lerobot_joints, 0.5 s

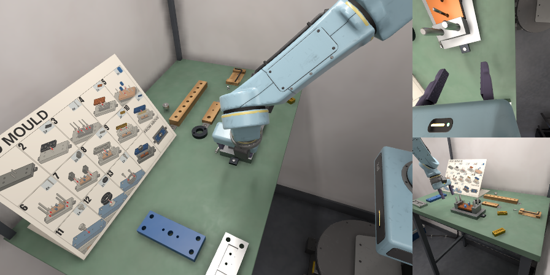R joints -18 35 12 96 -46 71 -66, 538 173 93, 1 -31 -95, -100 0 -1, 65. Torso joints 515. Camera 440 576 570, 33 -62 -71, -91 -41 -6
{"j1.pos": -17.7, "j2.pos": 35.0, "j3.pos": 12.1, "j4.pos": 96.5, "j5.pos": -46.3, "j6.pos": 71.3, "j7.pos": -65.7, "grip.pos": 90, "t1.pos": 514.9}

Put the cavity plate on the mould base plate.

{"j1.pos": -27.9, "j2.pos": 39.9, "j3.pos": 14.9, "j4.pos": 88.5, "j5.pos": -43.7, "j6.pos": 75.5, "j7.pos": -56.9, "grip.pos": 90, "t1.pos": 514.9}
